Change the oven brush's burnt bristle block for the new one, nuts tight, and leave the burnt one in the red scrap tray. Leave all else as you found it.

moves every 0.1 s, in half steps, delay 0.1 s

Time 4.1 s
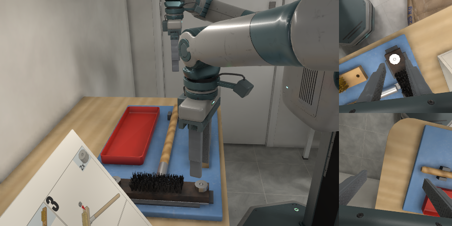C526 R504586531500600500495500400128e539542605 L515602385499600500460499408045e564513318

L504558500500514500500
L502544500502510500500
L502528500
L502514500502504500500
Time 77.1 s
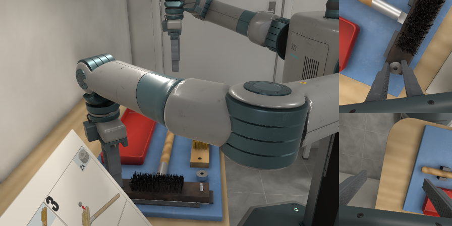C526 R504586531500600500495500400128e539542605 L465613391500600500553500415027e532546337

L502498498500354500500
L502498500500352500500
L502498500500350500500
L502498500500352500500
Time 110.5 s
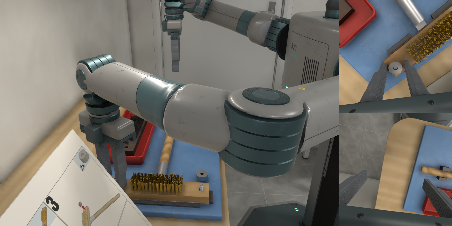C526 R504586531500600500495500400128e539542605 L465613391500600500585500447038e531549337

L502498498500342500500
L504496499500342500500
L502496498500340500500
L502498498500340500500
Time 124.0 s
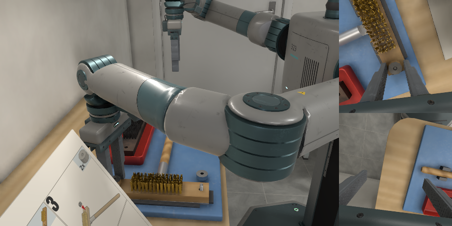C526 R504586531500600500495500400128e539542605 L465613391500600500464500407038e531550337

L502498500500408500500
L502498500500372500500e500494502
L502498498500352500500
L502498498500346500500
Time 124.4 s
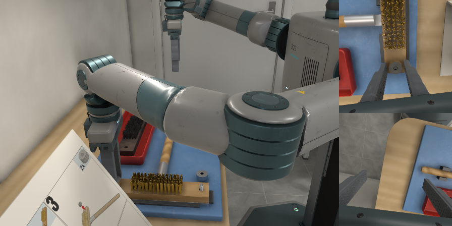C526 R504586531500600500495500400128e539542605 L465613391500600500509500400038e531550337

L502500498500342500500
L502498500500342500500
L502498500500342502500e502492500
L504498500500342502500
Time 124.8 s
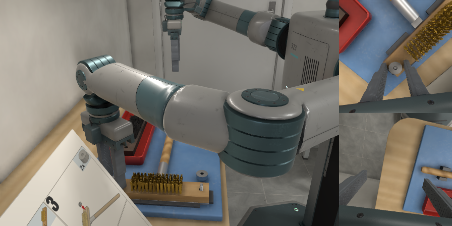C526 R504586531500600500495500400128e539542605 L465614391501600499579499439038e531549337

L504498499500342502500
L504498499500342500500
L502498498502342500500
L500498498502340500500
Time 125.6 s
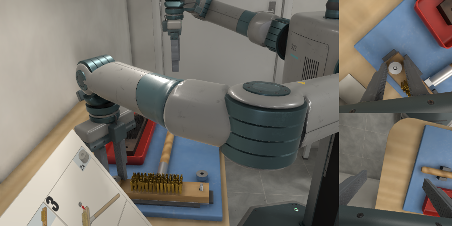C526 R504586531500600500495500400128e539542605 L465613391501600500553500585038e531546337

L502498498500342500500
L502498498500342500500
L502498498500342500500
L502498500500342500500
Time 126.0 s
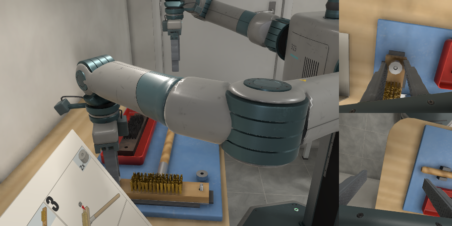C526 R504586531500600500495500400128e539542605 L465613391500600500473500596038e532545337

L502498500500342500500e497488506
L502498500498340500500
L502498498498340500500
L502500498500342500500
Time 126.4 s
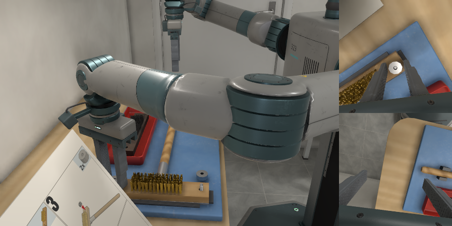C526 R504586531500600500495500400128e539542605 L465613391500600500410500544038e532543337

L502498498500350500500
L502498498500388500500
L502498498500432500500
hold
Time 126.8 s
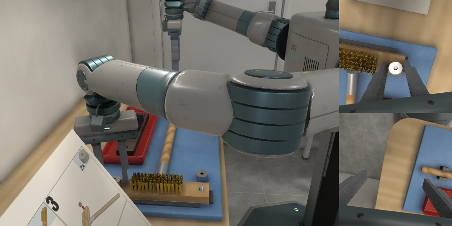C526 R504586531500600500495500400128e539542605 L465613391500600500404500473038e532542338

L502498500500490500479
hold
hold
hold
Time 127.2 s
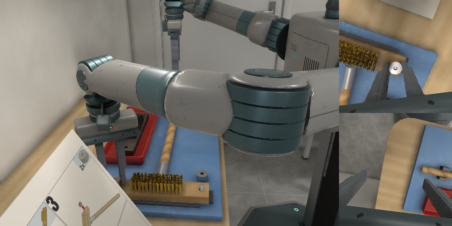C526 R504586531500600500495500400128e539542605 L465614391500600500406500465027e532542338

L502498498500508500500
L502498498500546500500
L502498498500592500500
L502498498500628500500e498508502
L502498498500648500500
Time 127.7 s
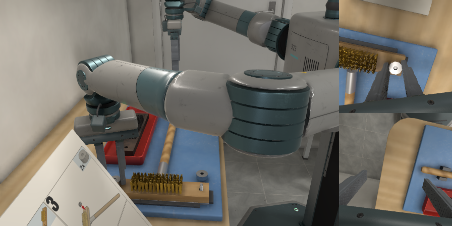C526 R504586531500600500495500400128e539542605 L465614391500600500401500483027e532542338

L502498498500654500500
L502498498500656500500
L502498498500658500500
L502498498500658500500
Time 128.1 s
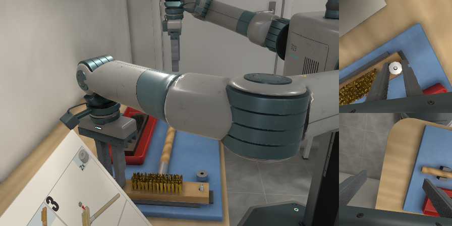C526 R504586531500600500495500400128e539542605 L465614391500600500418500558027e532544337

L502498498500658500500
L502498498500658500500e496510503
L502498498500658500500
L502498498500660500500
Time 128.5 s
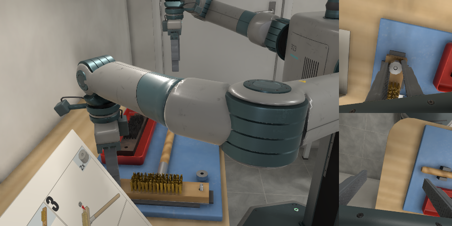C526 R504586531500600500495500400128e539542605 L465614391500600500487500599027e532546337

L502498498500660500500
L502498498500660500500
L502498498500658500500e495504505
L502498498500658500500
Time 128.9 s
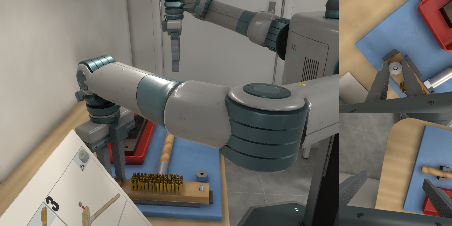C526 R504586531500600500495500400128e539542605 L465614391500600500565500576027e532547337

L502498500500658500500
L502498500500658500500
L502498498500658500500
L502498498500658500500
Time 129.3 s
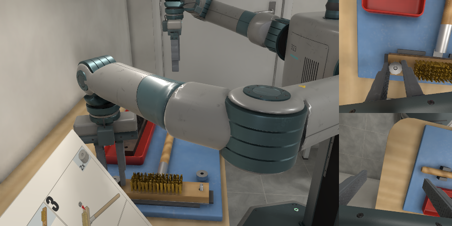C526 R504586531500600500495500400128e539542605 L465614391500600500600500503027e532548337

L502498498500660500500
L502498498500660500500
L502498498500660500500e498502504
L502498498500658500500
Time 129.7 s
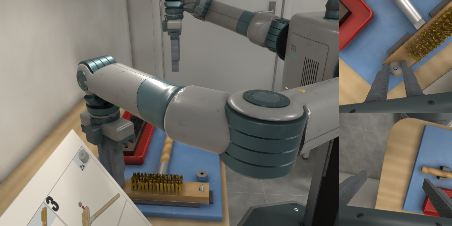C526 R504586531500600500495500400128e539542605 L465614391500600500569500427027e531549337

L502498498500658500500
L502498498500650500500
L502498498500612500500
L502498498500568500500
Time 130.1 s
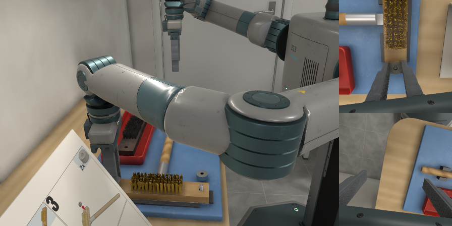C526 R504586531500600500495500400128e539543605 L465614391500600500493500400027e531550337

hold
hold
hold
hold
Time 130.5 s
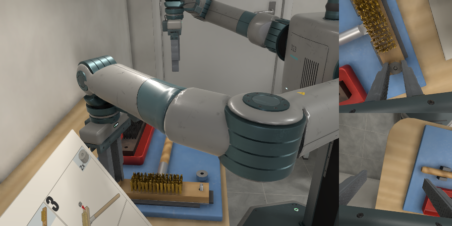C526 R504586531500600500495500400128e539543605 L465614391500600500465500406027e531550337

hold
L502498498500500500511
hold
hold
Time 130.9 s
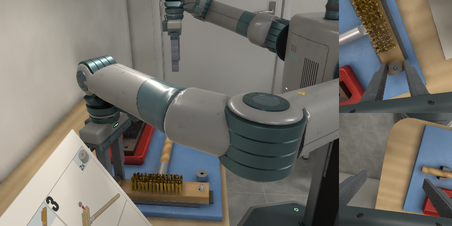C526 R504586531500600500495500400128e539543605 L465614391500600500464500407038e531550337

hold
L504498500500492500500
L504498500500456500500
L502498500500414500500
L502498500500380500500
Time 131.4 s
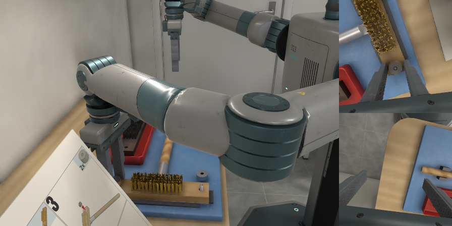C526 R504586531500600500495500400128e539543605 L465614391500600500469500405038e531550337

L502498498500362500500
L502498498500354500500e498492504
L502498498500352500500
L502498498500350500500
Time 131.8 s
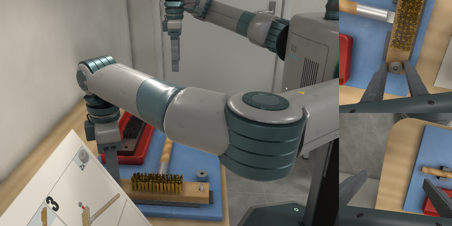C526 R504586531500600500495500400128e539543605 L465614391500600500534500406038e531550337

L502498500500352500500
L502500498500352500500
L502498498500352500500
L502498498500350500500
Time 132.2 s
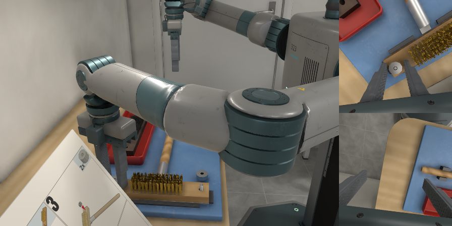C526 R504586531500600500495500400128e539542605 L465614391500600500591499458038e531549337

L502498498500350500500e500490502
L502498500500350500500
L502498500500352502500
L502498500500352502500
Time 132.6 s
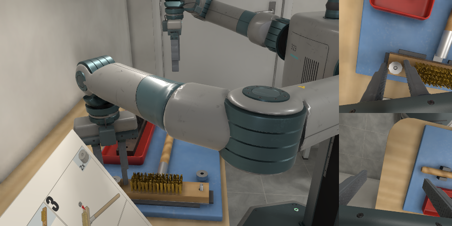C526 R504586531500600500495500400128e539542605 L465614391501600500594499534038e531547337

L502498500500352500500
L502498498500350500500
L502498498500350500500
L502498498500350500500e500492502
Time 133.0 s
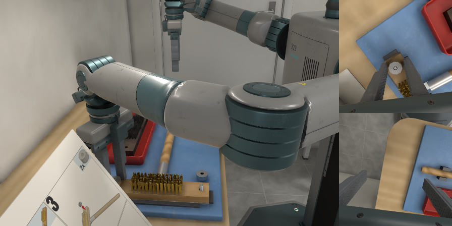C526 R504586531500600500495500400128e539542605 L465614391500600500542500591038e532547337

L502498498500358500500
L502498498500396500500
L502498500500438500500
hold
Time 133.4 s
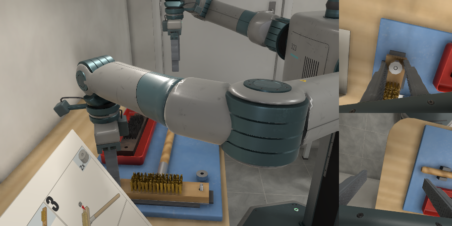C526 R504586531500600500495500400128e539542605 L465614391500600500470500595038e532545337

L502498500500490500472
hold
hold
hold
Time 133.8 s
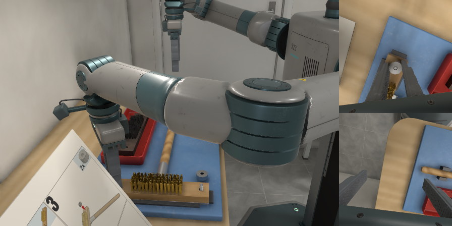C526 R504586531500600500495500400128e539542605 L465614391500600500459500591027e532545337

L502498498500508500500
L502498498500544500500
L502500498500586500500
L502500498500620500500
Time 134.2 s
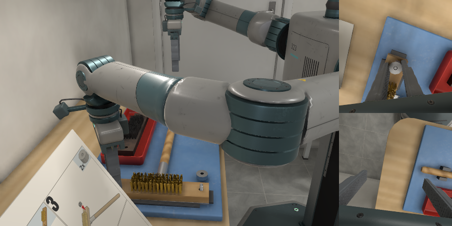C526 R504586531500600500495500400128e539542605 L465614391500600500468500595027e532545337

L502500498500636500500
L502500498500644500500e498504504
L502500498500646500500
L502500498500648500500
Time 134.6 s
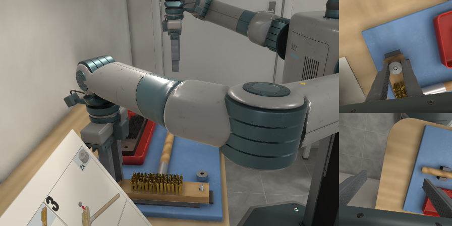C526 R504586531500600500495500400128e539542605 L465614391500600500537500593027e531546337

L502500498500648500500
L502500498500648500500
L502500498500648500500
L502500498500648500500
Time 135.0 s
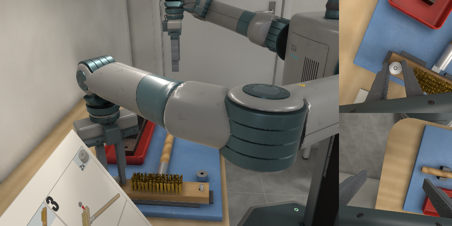C526 R504586531500600500495500400128e539542605 L465614391500600500592500540027e531547337

L502498498500648500500
L502500498500648500500
L502500498500648500500e498506502
L502500498500648500500
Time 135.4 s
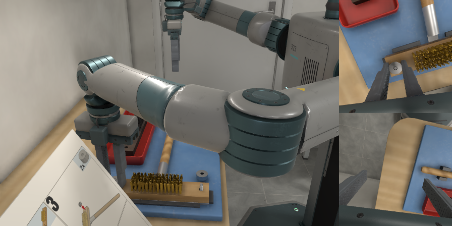C526 R504586531500600500495500400128e539542605 L465614391500600500593500464027e531549337

L502500498500648500500
L502500498500648500500
L502498498500644500500
L502498498500626500500
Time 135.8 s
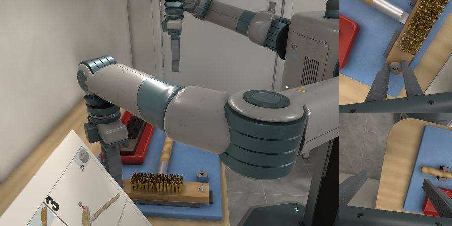C526 R504586531500600500495500400128e539542605 L465614391500600500541500409027e531549337

L502498498500602500500
L502498498500566500500
L502498498500538500500
hold
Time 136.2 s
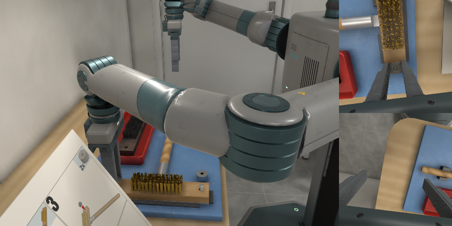C526 R504586531500600500495500400128e539542605 L465614391500600500492500400027e531550337

hold
hold
hold
L504498499500504500518
hold
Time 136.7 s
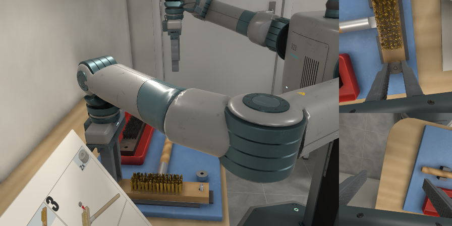C526 R504586531500600500495500400128e539542605 L465614391500600500488500401027e531551337

hold
L502498500
L502494500500498500500
L502470500500482500500
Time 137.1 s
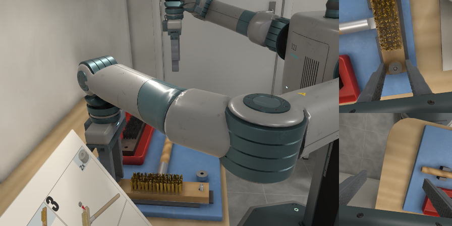C526 R504586531500600500495500400128e539542605 L465614391500600500486500401045e532551337

L506444501500464500500
L526432505500438500500e506458499
L555438511500418500500e518458484
L590454519500404500500
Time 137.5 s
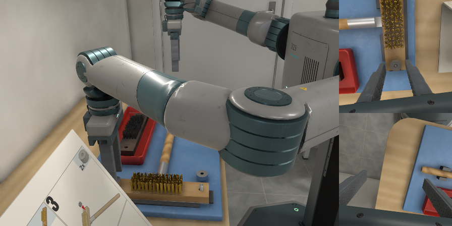C526 R504586531500600500495500400128e539542605 L466608391500600500501500400045e532547337

L618468525500398500500
L634482527500394500500
L643492530502394498500
L645500530502392498500e541484459
